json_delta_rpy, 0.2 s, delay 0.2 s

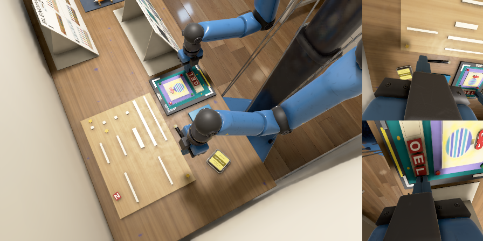R 298 -226 31, 1 0 -100, 100 1 1, 4. L 502 131 135, 21 -1 -98, -4 -100 0, 0. Base. Camera 686 328 1022, -23 -32 -92, -89 45 6

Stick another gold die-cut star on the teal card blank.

{"right": {"position": {"x": 9.7, "y": 13.6, "z": 13.2}, "rotation": {"roll": 2.9, "pitch": 0.1, "yaw": -7.1}, "grip": 0.29}}
